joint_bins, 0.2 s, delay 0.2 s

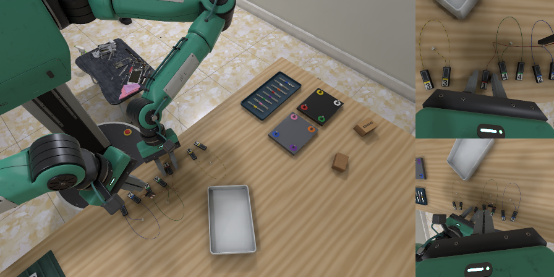R joints 93 16 -92 95 -90 67 -116, 582 90 160, 12 36 -93, 28 -91 -31, 2. L joints 84 51 -105 124 52 -68 73, 527 192 15, 39 -7 -92, -17 -98 0, 32. Torso joints 578. Camera 837 100 691, -40 32 -86, 65 76 -1

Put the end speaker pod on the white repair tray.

128 128 128 128 128 128 128 0 128 128 128 128 128 128 128 0 128
